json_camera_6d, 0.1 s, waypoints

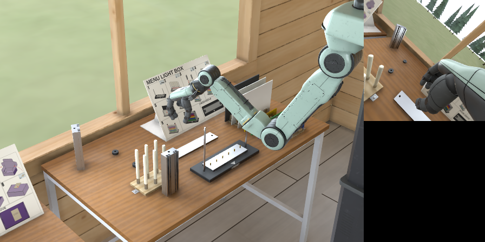R -9 -16 2190, -2 84 55, -81 -33 48, 37, tips 20 27 149, 30 83 150, 8 84 150, -13 48 80. Base. Camera 1344, -1 -85 -52
{"arm": {"position": [-0.009, -0.016, 2.190], "rotation": [-0.586, 0.432, -0.685, -0.810, -0.334, 0.482], "gripper": 0.037, "thumb": [0.020, 0.027, 0.149], "index": [0.030, 0.083, 0.150], "middle": [0.008, 0.084, 0.150], "ring": [-0.013, 0.048, 0.080]}, "base": [0.000, 0.000, 0.000]}

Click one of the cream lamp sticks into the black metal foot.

{"arm": {"position": [-0.060, 0.017, 2.140], "rotation": [-0.593, 0.424, -0.684, -0.805, -0.337, 0.488], "gripper": 0.024, "thumb": [0.021, 0.038, 0.147], "index": [0.030, 0.078, 0.149], "middle": [0.008, 0.078, 0.149], "ring": [-0.013, 0.048, 0.077]}, "base": [0.000, 0.000, 0.000]}
